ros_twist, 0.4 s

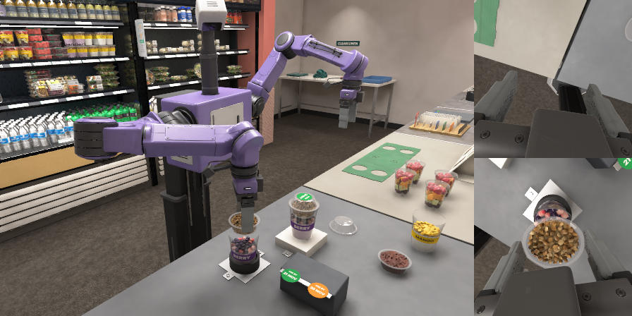R 407 -308 155, 0 0 -100, 68 -73 0, 82. L 480 280 291, 0 0 -100, 0 -100 0, 94. Base. Camera 797 -885 589, -54 76 -36, 82 58 -1

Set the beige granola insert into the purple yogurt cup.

right_twist: {linear: {x: 0.001, y: 0.000, z: -0.069}, angular: {x: -0.01, y: -0.01, z: 0.00}}
right_gripper: {position: 0.080}
left_twist: {linear: {x: 0.000, y: 0.000, z: 0.000}, angular: {x: 0.00, y: 0.00, z: 0.00}}
left_gripper: {position: 0.094}
cmd_vel: {linear: {x: 0.000, y: 0.000}, angular: {z: 0.000}}
